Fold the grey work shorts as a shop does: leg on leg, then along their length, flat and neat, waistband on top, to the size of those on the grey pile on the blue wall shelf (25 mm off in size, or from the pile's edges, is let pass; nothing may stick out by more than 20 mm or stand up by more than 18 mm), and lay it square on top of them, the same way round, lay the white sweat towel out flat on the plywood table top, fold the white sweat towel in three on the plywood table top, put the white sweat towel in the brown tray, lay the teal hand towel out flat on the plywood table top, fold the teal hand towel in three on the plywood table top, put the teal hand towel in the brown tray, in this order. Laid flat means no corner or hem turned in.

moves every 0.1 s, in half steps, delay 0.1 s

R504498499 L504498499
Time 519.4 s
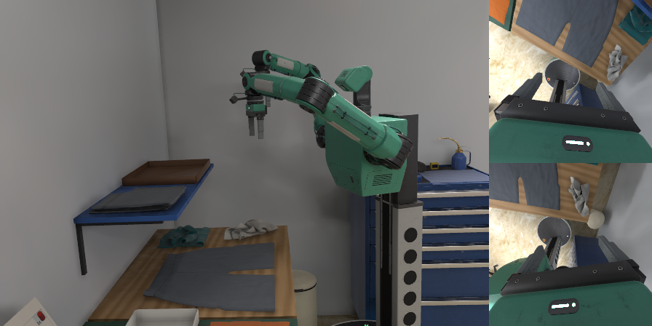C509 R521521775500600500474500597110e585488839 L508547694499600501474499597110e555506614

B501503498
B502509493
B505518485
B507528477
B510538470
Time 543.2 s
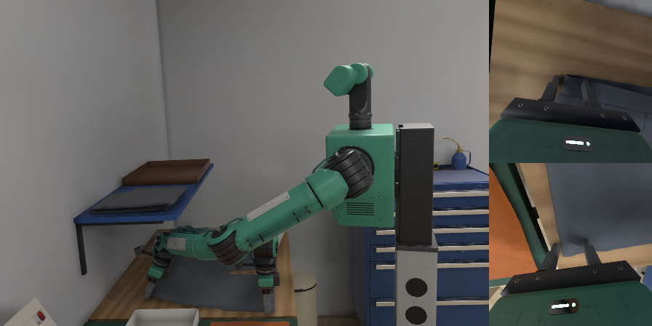C509 R508682598500600501508499600047e533627687 L401680634458591504508499600044e481608562

R502504500 L501506494496500500497
R502504500498500500497
L503504494498498500497
R502504498498500500497
L501506494498500500497
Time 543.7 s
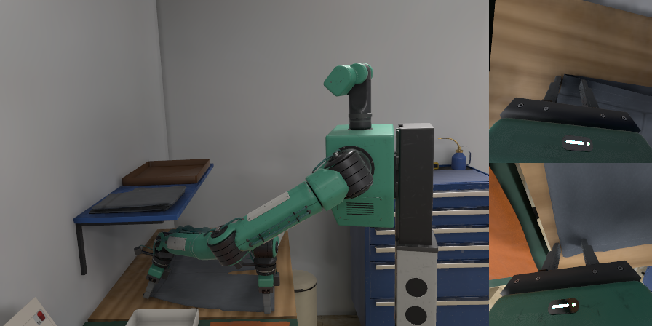C509 R508682599500600501508499600039e533627687 L401680634458591504508499600039e481608562

R502504498498500500497
L502504496496500501497
R502504498498500500497
L502506496498500500497
R502504498498500500497
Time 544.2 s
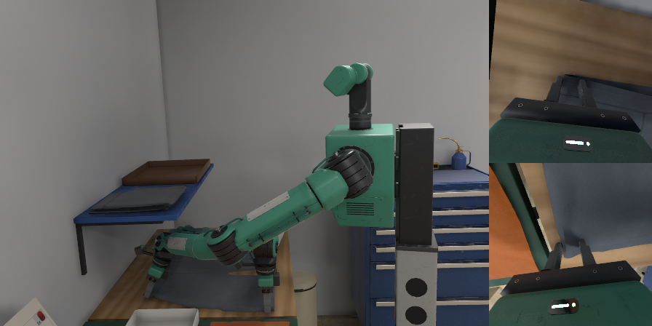C509 R508682598500600500508500600035e533627687 L401680634457590504508500600031e481608562

L503506494498500500497
R502504500498500500497
L501506494498498500497
R502504498500500500497
L503506494498500500497
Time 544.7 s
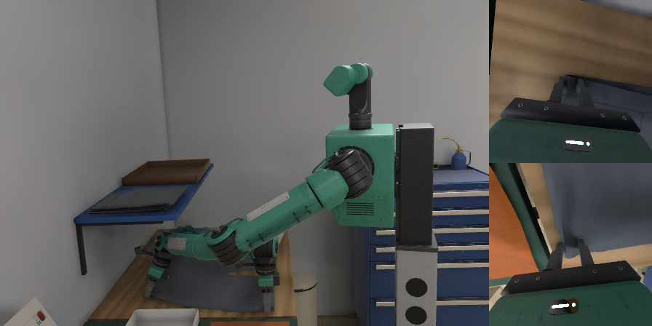C509 R508682599500600500508500600029e533627688 L401680634458590504508499600027e481609562

R502504498498500500497
L501506494498500500497
R502504500498500500497
L502506496498500500497
R502504500500500500497
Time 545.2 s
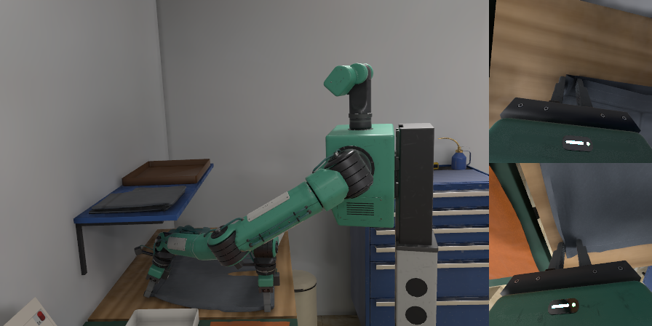C509 R508682598500600500508500600024e533627688 L401680634457590504508499600022e481609561

L502506496498498500497
R502504498500500500497
L501506494498500500497
R502504498498500500497
L501506494498500500497
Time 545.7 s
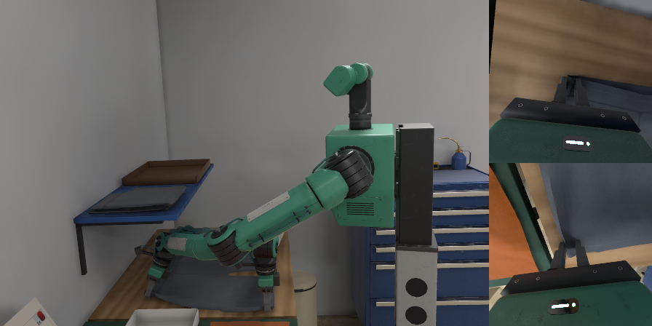C509 R508682599500600501508499600019e533627687 L401680634457590504508499600016e481609561

R502504498498500500497
L502506496498500500497
R502504500500500500497
L501506494498500500497
R502504498498500500497
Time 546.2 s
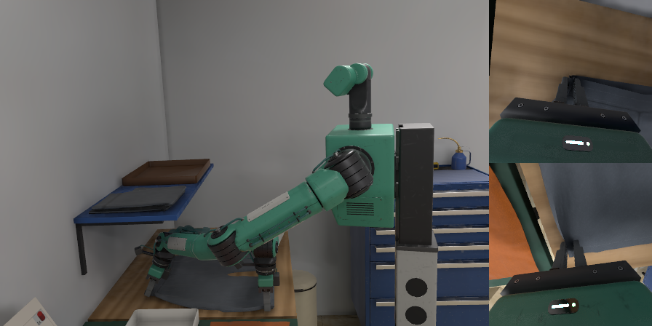C509 R508682598500600500508500600013e533627687 L401680634457590504508499600012e481609561

hold
L502506496498498498497
R504504500500500500497
L502506496498500500500
hold
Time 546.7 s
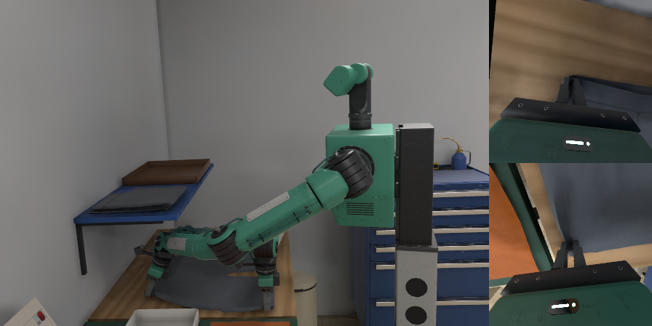C509 R508682599500600500508500600011e534627688 L401680634458591504508499600009e481609562

hold
R502504498500500500494
R502504498500500500494
hold
hold
R503490504e495492509 L502498498498500502500
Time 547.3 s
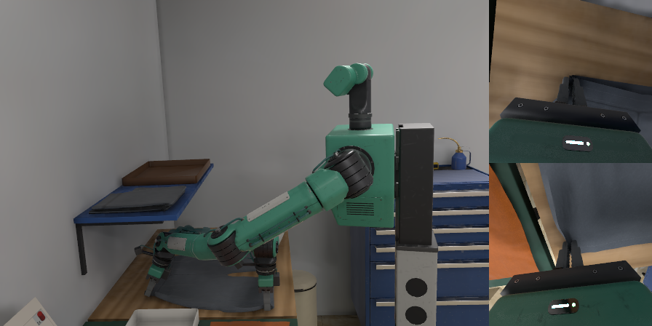C509 R508682598499600501508500600005e533627687 L401680634458590504508499600008e481609561

R505472509498500500490 L502488502499500506500
R504456515500500502500 L503476508499500510500
R506446519 L504468513501500512500
R505444523500500504500 L504464517501500512500e494488499
R505446527500500504500 L504468519501500512500
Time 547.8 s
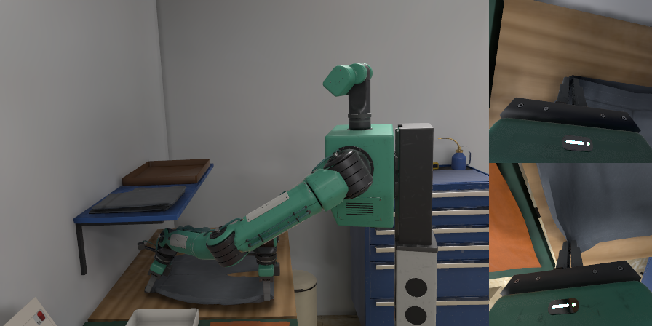C509 R508674601498600500508500600004e532625691 L401676635452588504508500600008e481608560

R504450531500500504500 L504470521501500512500
R506454535498500504500 L504472521499500512500
R506454537498500504500 L503470523497500512500
R507456541498500504500 L505472527497500512500
R506456547498500504500e500482550 L505474529496500514500
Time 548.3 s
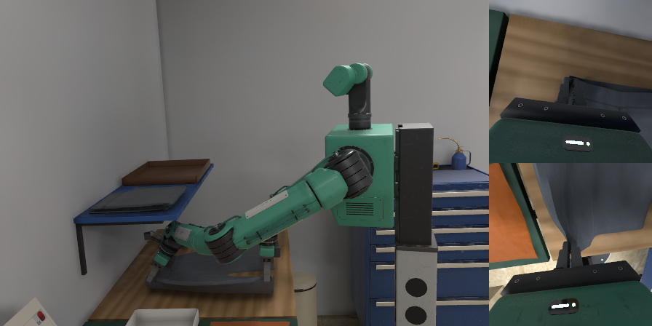C509 R509660610494600498508502600004e531621699 L401668641443582503508502600008e480606560

R506460549496500503500e503480555 L505476529496500514500
R506464551495500505500 L504478531497500512500
R506468551495500505500 L504480531497500512500
R506472551498500504500 L504484531497500512500
R506476551498500504500 L504484531497500512500
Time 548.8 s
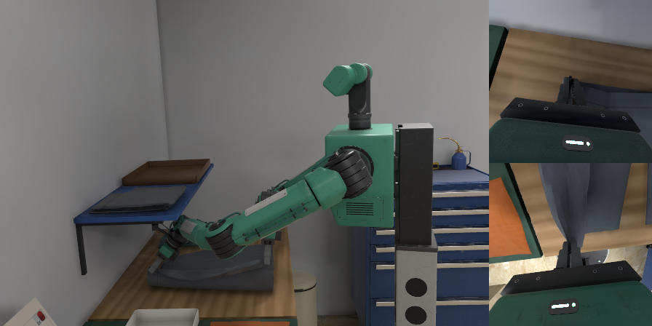C509 R510651623490599494508507599004e533617713 L402663649434575500508506600008e480605566

R506478551496500503500 L504486531497502508500
R506480553496500503500 L504488533495502505500e500490536
R506482553496500503500 L504490533495500505500e501490540
R505484555496500503500 L506490533495500507500
R505484555496500503500 L506490533495500505500
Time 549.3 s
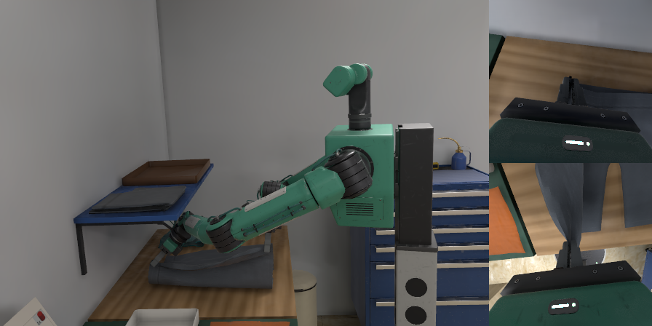C509 R511645637487599490508511599004e539614728 L403660657429571498508510599007e480604574

R505484555496500503500 L504490533495500505500
R507488557496502503500 L504490535495502505500
R507490559496502503500 L504492535495502505500
R505490559496500503500e549478560 L504494535497500506500
R503492557496500503500e550476556 L504494535497500506500
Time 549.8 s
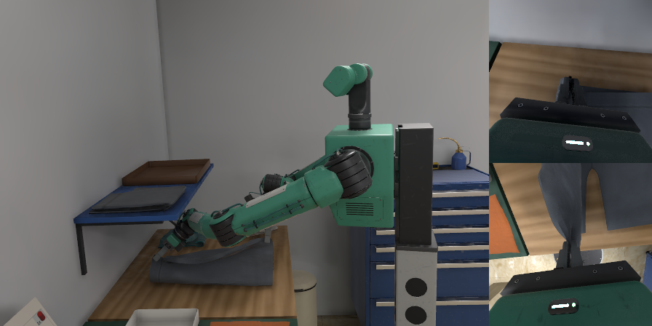C509 R512642652483598486508515599004e550611743 L403658667426567496508515599007e482603584

R504494547 L503496529497500506500
R506498533498500502500 L504496521498500504500
R502498516
hold
L500498496
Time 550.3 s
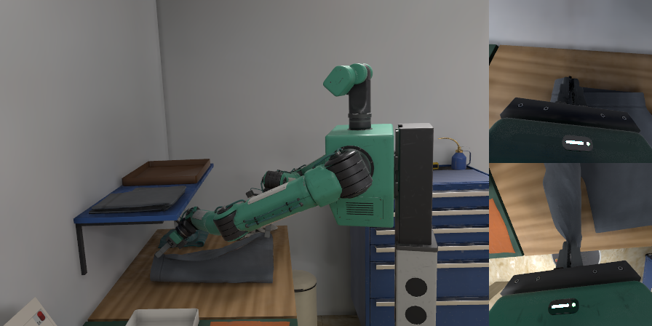C509 R512641662481597484507518598004e560607753 L404658673424565494507517598007e484602593

hold
R502498498 L502498498500502502500
hold
R502498496
hold
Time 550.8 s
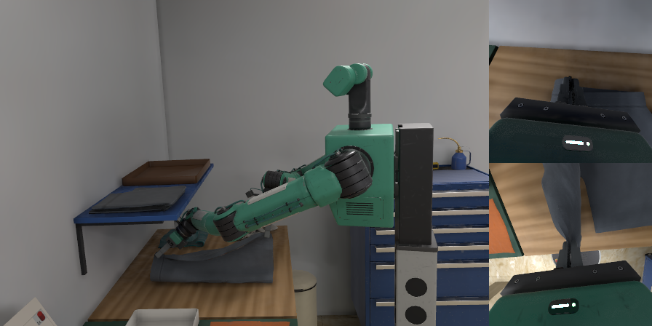C509 R512641662481597484508518598004e560607753 L404658673424564495508518598007e484602592

hold
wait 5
R502498496
R503498494 L502498496 B501499500
R503498492 L503498492 B501498500
R503498492 L501498490 B501497500
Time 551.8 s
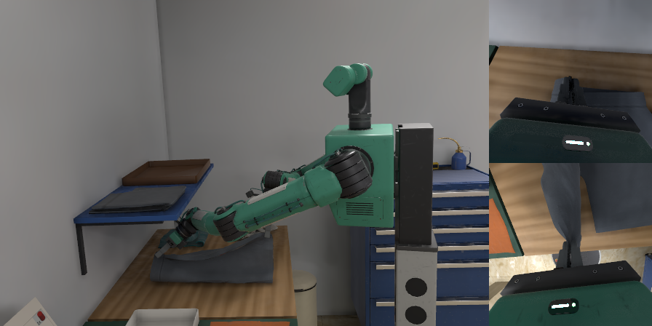C509 R512641661481597484508518598004e559607753 L404658673424564495508518598007e484602592

R503498490 L501498490 B502496500
R504498486 L503496488 B503495500
R504498486 L504498486 B503494501
R504500486 L502498484 B503494501
R504498482 L504496484 B503493500
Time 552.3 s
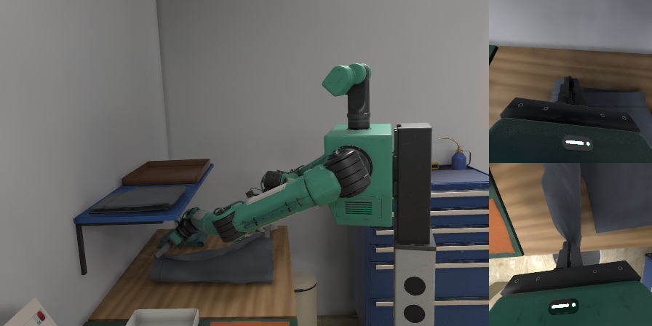C509 R512641661482597484508518598004e557608754 L404658672424564494508518598007e483603592

R504498480 L506496483 B504492500
R504498480 L504498480 B504491500
R504498480 L504498480e494496485 B505491501
R505498478 L505498478 B505490501
R507498475 L505496476 B505490501
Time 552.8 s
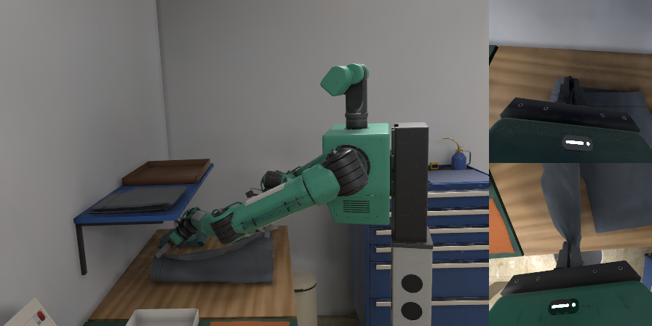C509 R512641662482597484507517598004e553610755 L404658673424564494508518598007e481603591

R507500475 L505500476 B505489500
R507498473 L505498474 B506488500
R505498472500502500500 L505498472 B506487501
R505498472 L505498472 B506487501
R508498471 L508498471 B507487500
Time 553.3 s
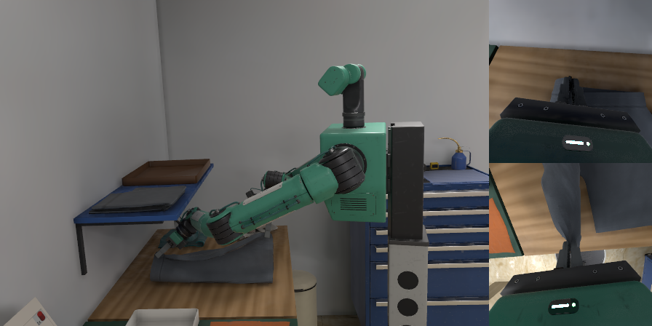C509 R512641661482597484508517598004e547612756 L404658672424564494507517598007e479604590

R508498469 L508496471 B507486500
R508500469 L508498471 B507486501
R508498469 L506500468 B507486501
R508498467 L508498467 B508485501
R506498466 L506498466e496496469 B507484501
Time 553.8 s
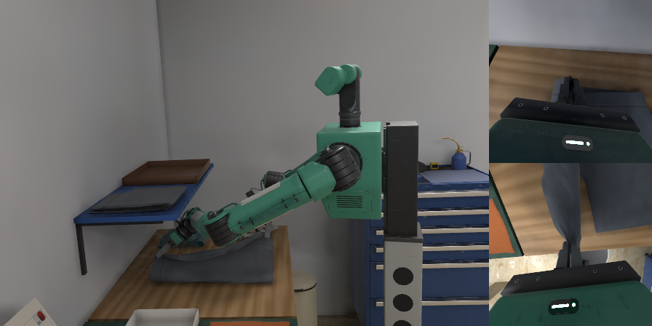C509 R513641661482597484508517598004e541615756 L404658672424564494507518598007e477605589

R508498469 L508498471500502500500 B507484501
R508498467 L508496469 B508484500
R508498465 L508498467 B508484500
R506500466 L506500466 B508484501
R508498467e481502472 L506498466 B508484501
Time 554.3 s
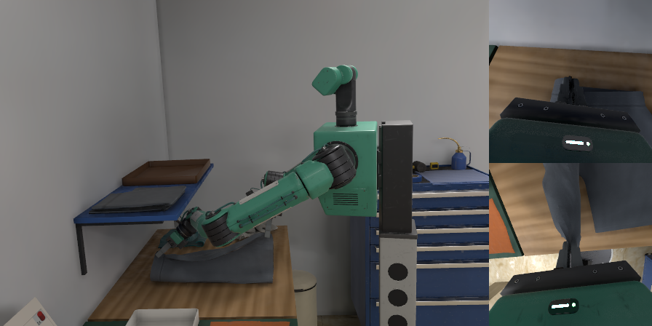C509 R513641662482597484508517598004e535617757 L404658673424564495508517598007e475604589

R508498465e482502470 L508496467 B508484501
R508498465e486504468 L508498467 B508484501
R508498465498502500500e488506468 L508498467 B508484501
R508498467 L508498467 B508484501
R508498469 L508498469 B508484501
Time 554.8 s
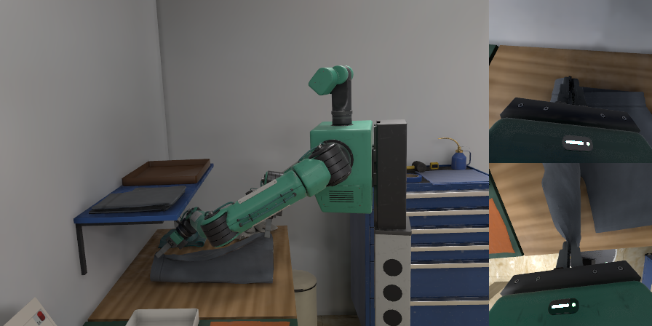C509 R513641661482597484508517598004e528618757 L404658673424564494507517598007e474604589

R508498467 L508498469 B508484500
R508498469 L506498470 B507485500
R508498469 L506498470e501492474 B507485501
R508498469 L508496471 B507485501
R508498469 L508496471500502500500 B507485501
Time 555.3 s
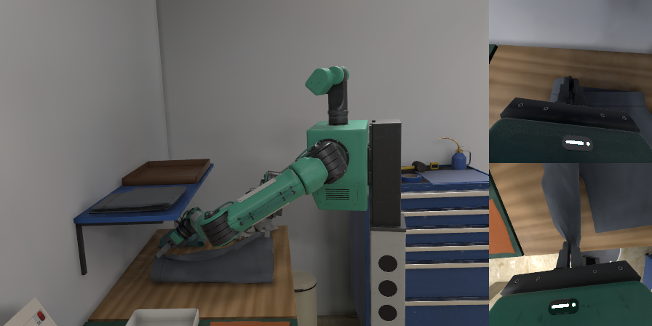C509 R513641662482597484508518598004e524620757 L404658673424564494507517598007e474604589

R507498473 L507498473 B507486501
R507498475 L507498473 B507487501
R507498473 L507498473 B507487500
R507498475 L505498474 B506488500
R507498475 L505496476 B506488501
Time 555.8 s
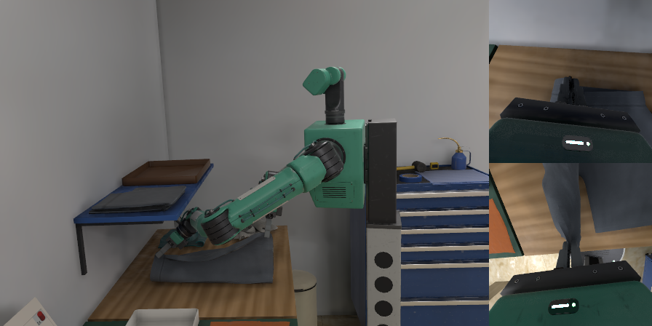C509 R512641662482597484508518598004e520620757 L404658673424565495508517598007e474603589

R507498477 L507498479 B506489501
R507498477 L507498479 B505489500
R506498481500502500500 L506498483 B505490500
R506498483 L506496483 B505490501
R506498485 L504496482 B504491501
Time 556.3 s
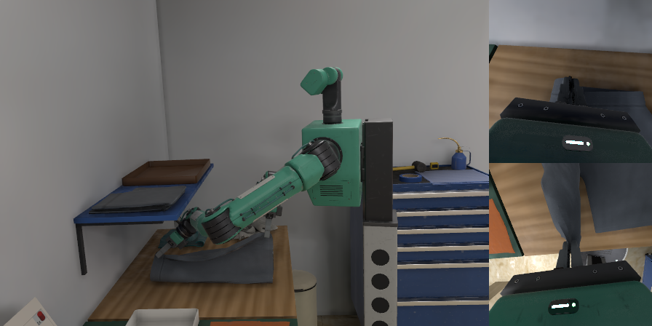C509 R512642662482597484508517598004e518621757 L404658673424565495508517598007e475602590

R506498485 L504498484 B503492500
R508498485 L505498489 B504493500
R506498487 L503498488e501494494 B504494500
R503498490 L501498488e499490494 B503494501
R503498490 L503496490e501494494 B502495500
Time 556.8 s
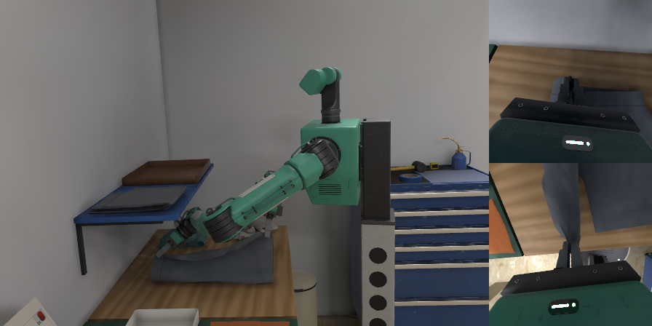C509 R513641662482597484508517598004e516621757 L404658673424565495508517598007e476602591

R505498493 L507496495 B502496500
R505498495 L504496497 B502497500
R502498496 L502498496 B501497501
R502498498 L502498498
L502498498
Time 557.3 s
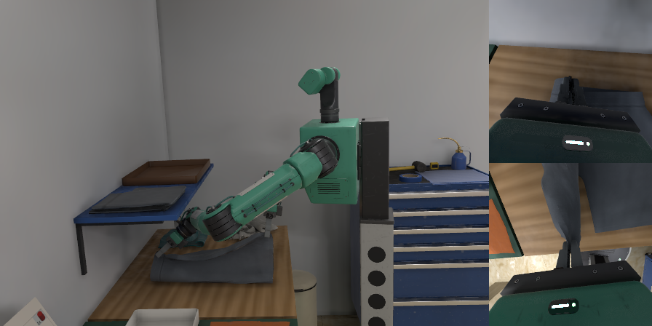C509 R512641662482597484508517598004e516621757 L404658673424565494508517598007e476601591

hold
hold
hold
hold
hold
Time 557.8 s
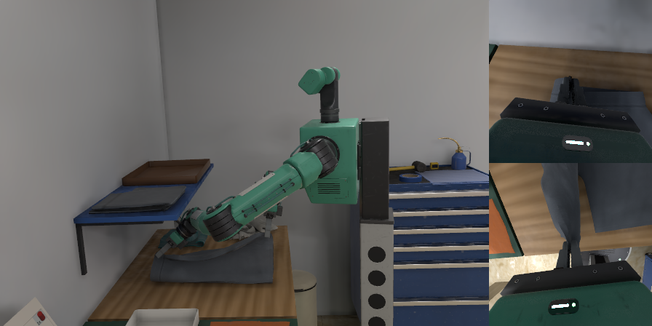C509 R513641662482597484508517598004e516621757 L404658673424565494507517598007e476601591

hold
hold
hold
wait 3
R504498517498500500500e493486525 L503498510498500500500
R504498533494500499500e488474551 L504498519496500500500
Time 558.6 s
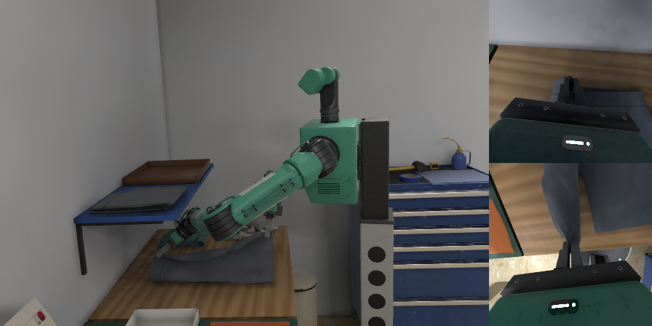C509 R513641662482597484508517598004e516621757 L404658673424565494507517598007e476601591

R502500549492498499500e499482570 L504498531494500497500
R503502557490498497500e515498576 L504498537492498497500
R505502559490500497500 L504498537490498497500
R505502561490500497500 L504500535490500497500
R505504559490498499500 L502498532492500497500
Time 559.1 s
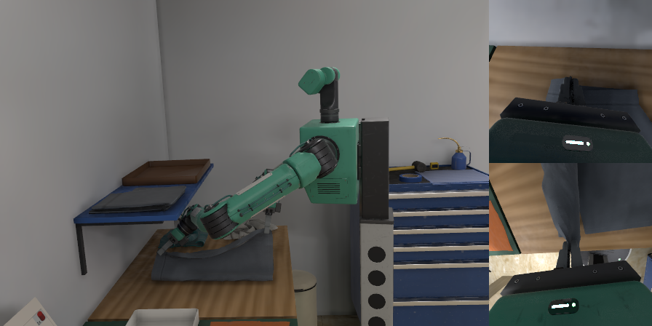C509 R513642675483596477508525597004e517618773 L405659681426566489507524597005e473602599

R505506557490498499500 L504498535492498499500
R503506557490500497500 L504500535492498499500
R503506557490500497500 L504500535492500497500
R503508557490498499500 L502500532492500497500
R503508555490498499500e560504572 L504500533490498497500
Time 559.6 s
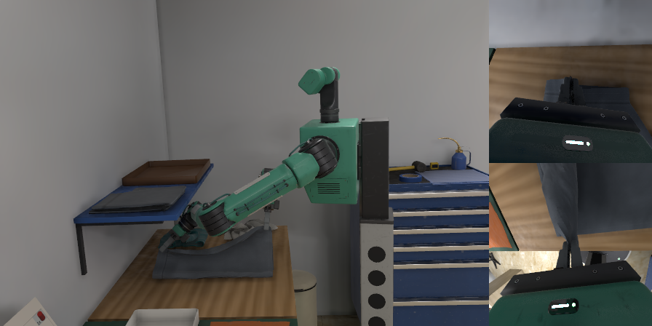C509 R513644690486594468507533594004e528620794 L405659690428567484507530595005e471603610

R503508555490500497500e564504570 L504502533490498497500
R503510555490500497500 L502502532491498495500
R504514553488498499500 L502504531491498493500
R504518553488498499500 L502506531491498493500e493498556
R504522553488498499500 L504510531491496495500e495498558
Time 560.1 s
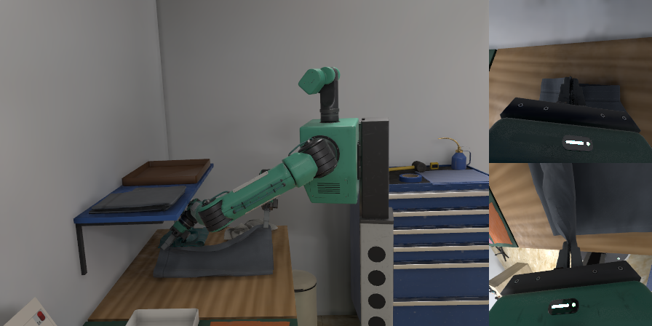C509 R514647705488590459507542591004e544620812 L405661698431569477507538592005e469603622

R504524553488498497500 L504512531491496495500
R502528551488498497500 L504514531489496493500
R502530549488498497500 L503514529489496493500
R502530547488498499500 L503516527491496493500
R503532545488498499500 L501516524491498493500
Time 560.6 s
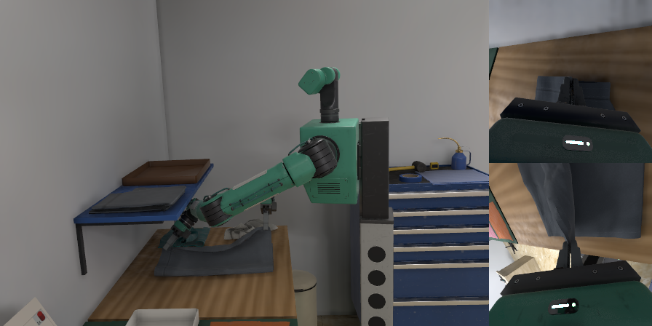C509 R514655719491586449507551586004e562616826 L406665706437570468506546588005e469604637

R503532543488498499500 L501516522491498493500
R501534540490498497500 L502516520491496495500
R501536538490498497500 L504516519493496495500
R502540536490498499500 L504518519493496495500
R502542532490498499500 L502518516493496495500
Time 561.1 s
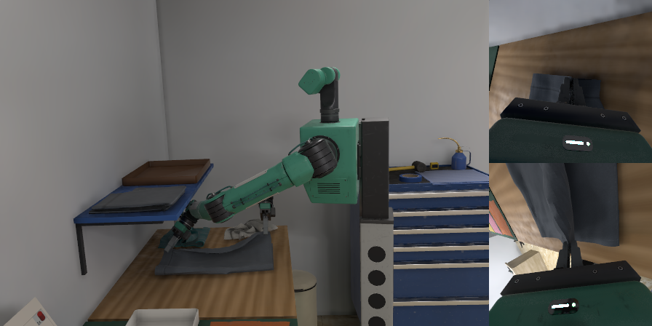C509 R514664730493580441506559580004e576611834 L406669712442571460506553585005e472605650

R502544531492498499500 L502518516493496495500
R501536524494500499500 L501516512495498495500
R500526516496500500500 L503512508496498498500
R501512508
L502498498500500500500
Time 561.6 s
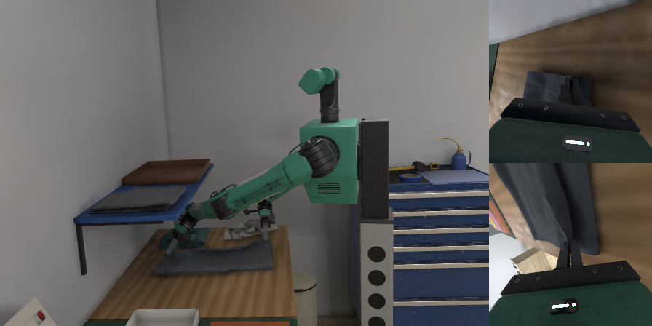C509 R514674737494577436506564576004e583610835 L406674716446571454506557582005e476606662

R502498498500500500500
hold
hold
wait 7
R500504502 L501500504
R501508508 L501502510
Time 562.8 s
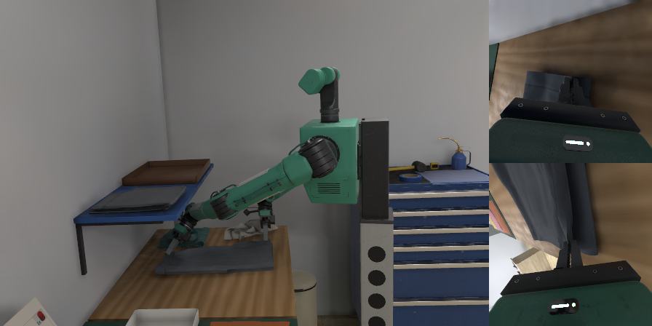C509 R514674738494577436506564576004e583610835 L406674716446571454506557582005e476606662

R501510512 L502504516
R501508512 L502502514
R501504506
L502498500
hold
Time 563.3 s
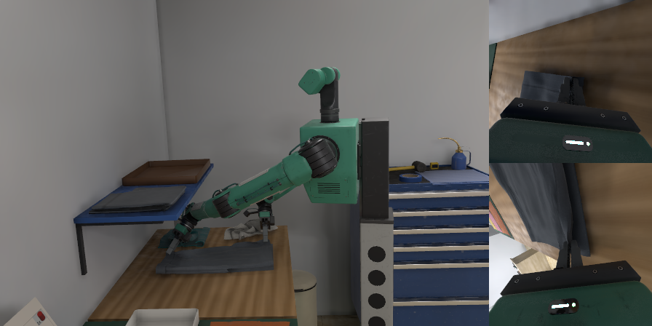C509 R514676741494577436506564576004e584610836 L406675720446571454506557582005e478606667

hold
R502498496500498500524 L500496498500500500523
R502496496
R500496496500500500500 L500494496
R500494496 L503494494
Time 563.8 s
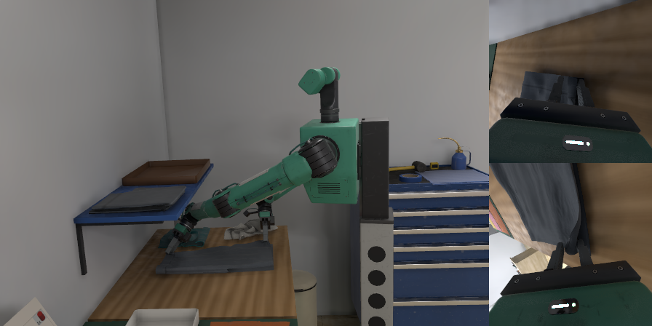C509 R514676740495577436505564576028e584610836 L406675720446571454506558582028e478606667

L503494494
R500496498e494496501 L500494496
R500496498e494496501
Re496498501
hold
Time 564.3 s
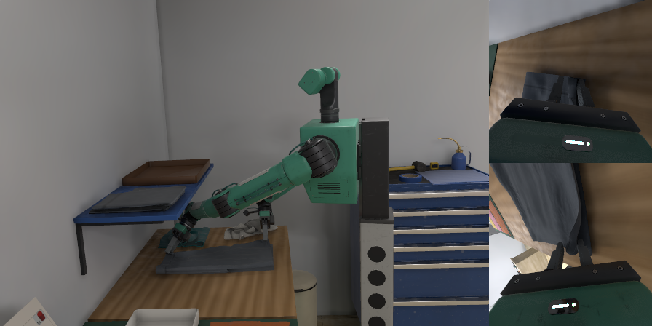C509 R514675740495577436506564576028e583609836 L406674719446571454506558582028e478605666

hold
L502498496
hold
R503498504 L503496504
R504494517 L506490517
R504488531 L510484529
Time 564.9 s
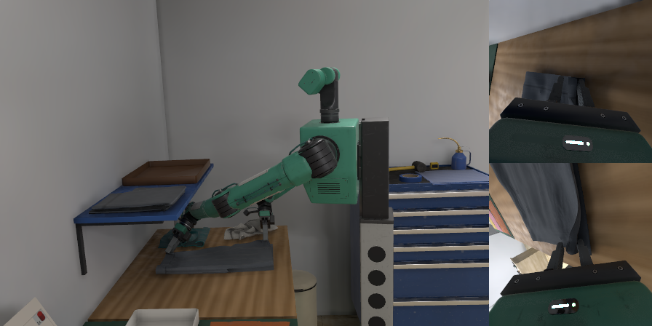C509 R514675741495577436506564576028e583609836 L406674720446571454506557582028e478606667

R505482541 L514480534
R505478539 L520478533
R503474529504500500500 L523476523504500500500
R500472518508500501500 L529476514508500501500e490492487
R498470514514502502500 L530476506512500501500
